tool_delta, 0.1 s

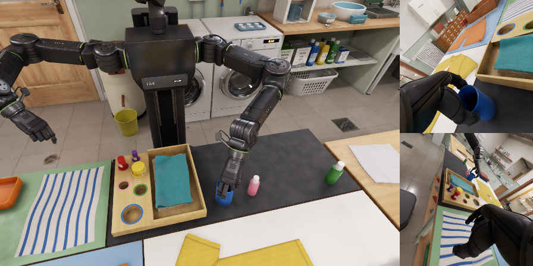R -520 543 538, 0 100 0, 93 0 -37, 33, tips 13 8 104, 13 70 105, 6 37 62, -8 34 55, -18 33 50. L 94 629 406, 0 100 0, 37 0 93, 51, tips 12 -8 105, 21 -71 105, 5 -71 105, -9 -34 49, -18 -33 44. Base. Camera 715, 1 69 73, 100 -2 0

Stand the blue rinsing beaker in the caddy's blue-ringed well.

R500500500500500500499t500499500i500500500m500500500l500500500 L500500472500500500485t501485499i499508500m500508499r500500499l500500499 B500500500
